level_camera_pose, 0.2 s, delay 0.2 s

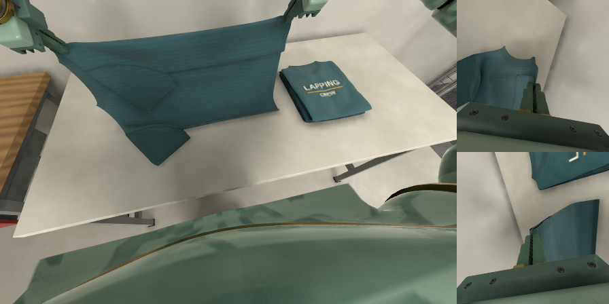R 177 223 557, -12 83 54, 18 56 -81, 3. L -432 227 417, -13 83 54, -18 -56 81, 3. Base. Camera 516, 0 90 44, 100 0 0
R544556389488583554518556419003 L392557354487583554482444581003 B500500500

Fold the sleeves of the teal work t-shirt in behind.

R544563392487580558517560422001 L391564357486580559483440578002
